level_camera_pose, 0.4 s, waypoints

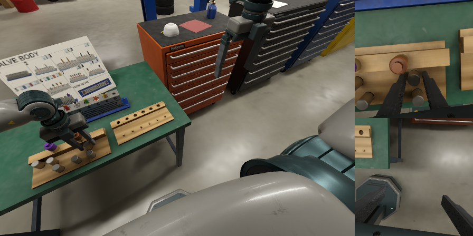R 211 295 447, 0 100 0, 92 0 39, 128. L -401 544 255, 0 100 0, 84 0 54, 38. Base. Camera 582, 0 80 59, 100 0 0
R553574362500600500592500539128 L400636314500600500584500554038 B500500500

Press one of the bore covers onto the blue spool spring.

L400636314500600500584500554000
